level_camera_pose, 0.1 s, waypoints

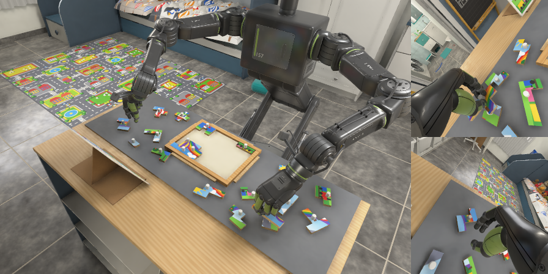R -272 662 892, 1 100 0, -63 1 77, 23, tips 15 28 124, 23 66 125, 6 66 125, -10 40 66, -22 39 59. L 186 650 463, 0 100 -1, 90 1 44, 5, tips 15 -37 124, 24 -56 126, 6 -58 125, -10 -40 63, -22 -39 57. Base. Camera 732, 2 65 76, 100 -3 0
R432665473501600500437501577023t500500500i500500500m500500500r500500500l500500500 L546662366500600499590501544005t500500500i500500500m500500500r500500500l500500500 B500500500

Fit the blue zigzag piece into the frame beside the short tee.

R422667477500600500448500585023 L539663377500600499596501527000t500496499i499502499m500501500r500500501
